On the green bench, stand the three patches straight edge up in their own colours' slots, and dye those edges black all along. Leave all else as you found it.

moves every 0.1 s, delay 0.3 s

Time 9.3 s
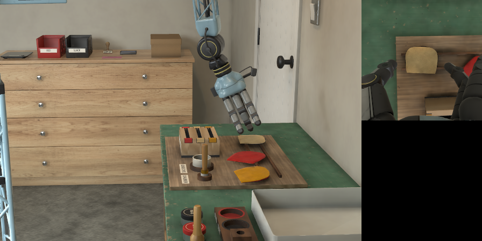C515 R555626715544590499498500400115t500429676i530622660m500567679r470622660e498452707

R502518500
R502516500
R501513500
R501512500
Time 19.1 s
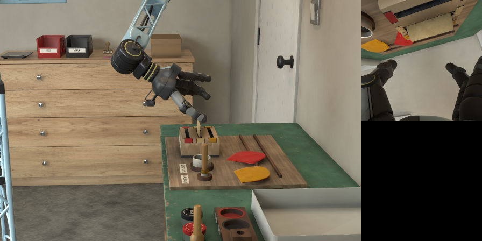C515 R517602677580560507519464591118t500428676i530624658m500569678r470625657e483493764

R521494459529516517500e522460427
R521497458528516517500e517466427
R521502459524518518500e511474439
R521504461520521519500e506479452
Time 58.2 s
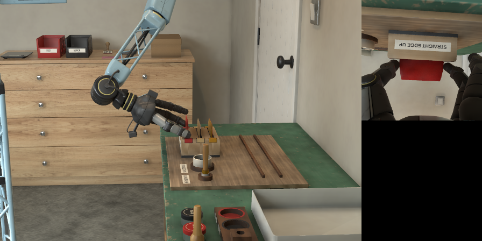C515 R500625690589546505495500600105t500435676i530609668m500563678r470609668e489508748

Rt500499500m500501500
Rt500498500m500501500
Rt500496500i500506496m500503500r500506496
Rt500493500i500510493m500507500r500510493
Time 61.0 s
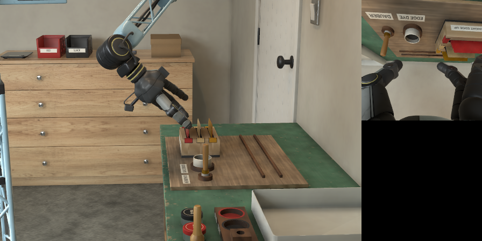C515 R501607649567574507493497600077t500444676i530621660m500544678r470624657e498490728

R504502466499501509500t500511500m500495500e501505484
R502501479499501506500t500512500m500497500
R501500491t500512500
R500500497t500501499i500503497m500496499r500499501
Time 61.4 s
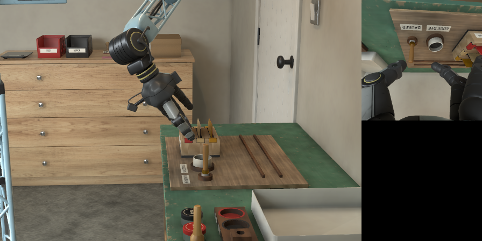C515 R503609628553585507493495600053t500455676i530621660m500531678r470624657e499491717

Rt500501499i500500499m500494499r500494505
R500500500500500500500t500503500i500504496m500500501r500501500
Rm500502501
R500501500t500504500m500501500
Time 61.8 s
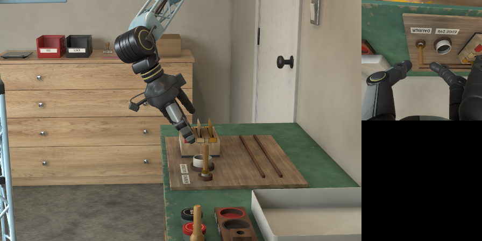C515 R503609624550587507494496600040t500464676i530620661m500527677r470624658e499491716

R504506500t500505500m500498500
R509513500t500505500m500498500
R514521500t500501500i500504496m500498500
R516524500t500503500i500501499m500495499r500495505
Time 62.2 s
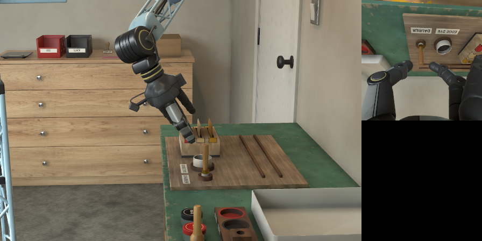C515 R503609624550587507494496600036t500467676i530620661m500527678r470624657e499491715

R516522500t500500501i500505496m500499500r500501500
R514516500t500503499i500504496m500496499r500498501
R512511500t500501500i500505496m500502501r500502498
R511507501i500505496r500502498
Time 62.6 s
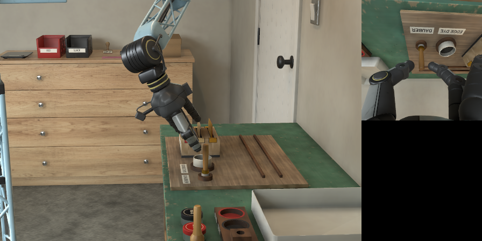C515 R509618624549587507494495600029t500471676i530619662m500523678r470623659e499496714

R507503501i500503497
Ri500503497r500505496
Rm500501500
Rr500502498
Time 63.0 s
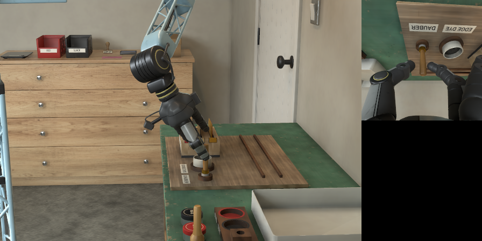C515 R514622624550587507494495600029t500472676i530623659m500524678r470621660e499497714

Rt500502500m500497500
Rt500505500m500494500
hold
Rt500505500m500494499
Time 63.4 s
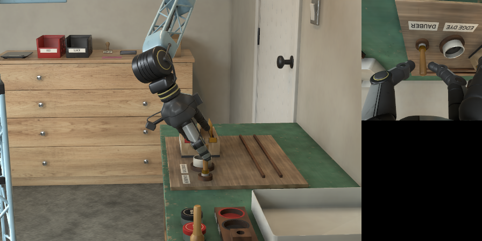C515 R514622624550587507494496600030t500472676i530624657m500525678r470625657e499497714

Rt500505500m500494499
Rt500505500m500494500
Rt500505500
Rt500504498i500499501m500493497r500499501
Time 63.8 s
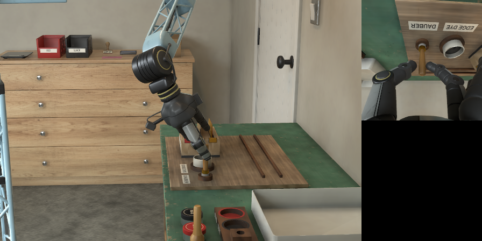C515 R514622624550587507494496600018t500477676i530624657m500518678r470625657e499497714

Rt500512495i500494505m500480490r500494505
Rt500520490i500493506m500468482r500493506
Rt500522490i500492506m500467482r500492506
Rt500522490i500492506m500467482r500492506
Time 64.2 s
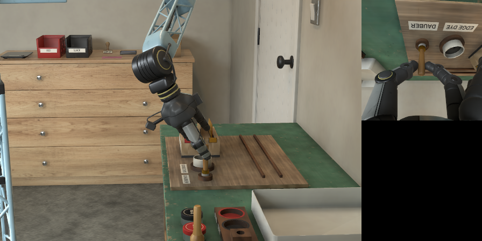C515 R514622624550587507494496600013t500480676i530624658m500516678r470624657e499497714

Ri500492506r500492506
R500500500i500492505r500492505
Ri500492505r500492505
R500499500i500492505r500492505
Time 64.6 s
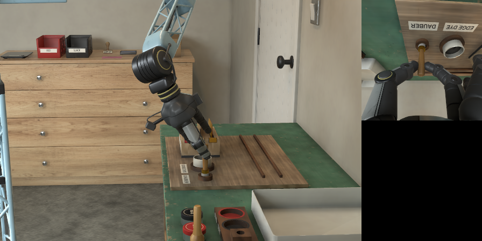C515 R514622624550587507494496600010t500481675i530614665m500515677r470614665e499497714

R499493500i500492505r500492505
R499485500i500492504r500492504e501492505
R500475501e502484507
R500469504i500496502r500496502e502478509
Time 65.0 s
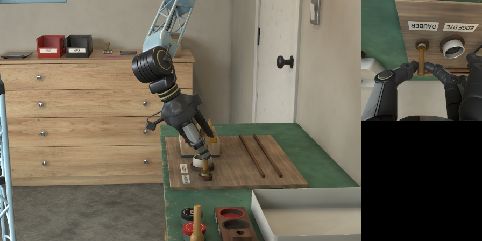C515 R514622624550587507494496600010t500481675i530604672m500515677r470604672e499497714

R499469518502500500500i500496501r500496502e500476516
R498477535505500500500e498477525
R498492546506500500500
R497507545506500501500
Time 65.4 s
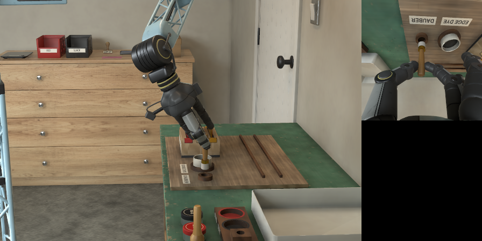C515 R514612625550587506494496600010t500481675i530597675m500515677r470597675e499489718

R498520529
R500525511
R500526501
R500521499
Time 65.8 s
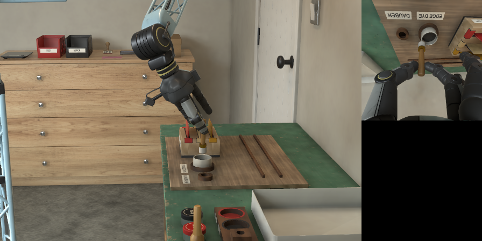C515 R513610643549586513495488599010t500481675i530594676m500515677r470595677e498485728

R500511500
R500504500
hold
R499500500
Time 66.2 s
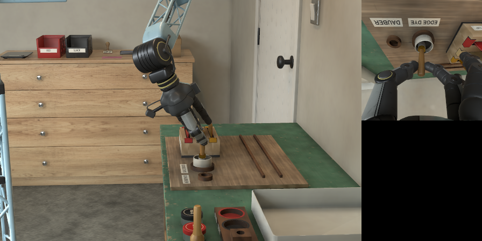C515 R513619644549586513495488599010t500481675i530594676m500515677r470595677e498491726

hold
hold
R500491500
R500480500
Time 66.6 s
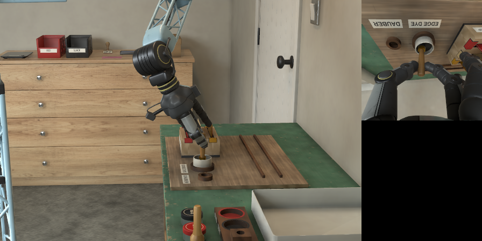C515 R513620644549586513495488599010t500481675i530594676m500515677r470595677e498491726

R500467500
R500459500
R499452503
R497450508e496463516
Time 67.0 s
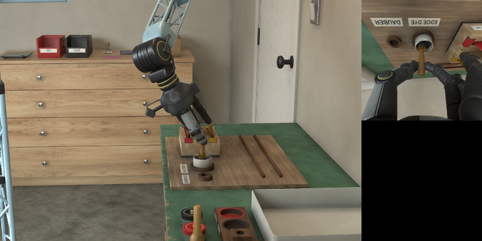C515 R513615644549586513495488599010t500481675i530594676m500515677r470595677e498485727

R494462522e492472527
R490479535
R488493544
R487498545
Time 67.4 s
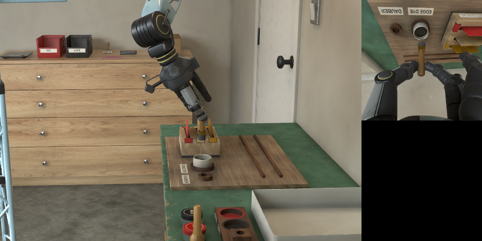C515 R512595646549586513495488599010t500481675i530594676m500515677r470595677e496471734

R486502545500500500500e485494539
R487501542
R490501534
R493501523
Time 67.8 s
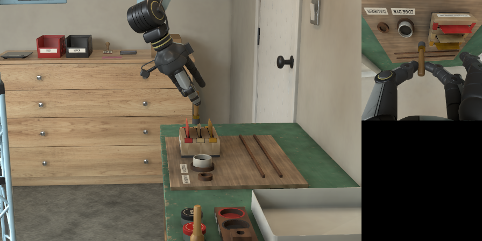C515 R507592663549586513495488599010t500481675i530594676m500515677r470595677e491466750

R497501511
R499500503
hold
hold
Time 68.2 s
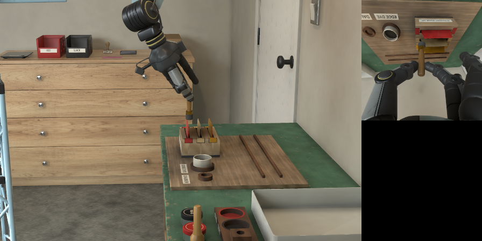C515 R503593676549586513495488599010t500481675i530594676m500515677r470595677e487464759

R499504503499499500500
R499509505498500500500
R499511506497500500500
R499511505
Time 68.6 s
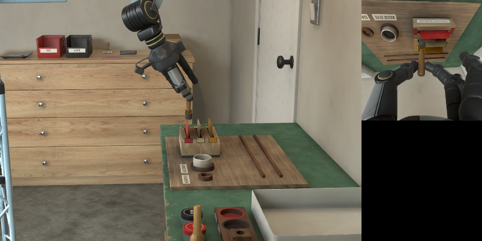C515 R503593676549586513495488599010t500481675i530594676m500515677r470595677e486464759

R499510503
R500508500
R500505499
R500502501
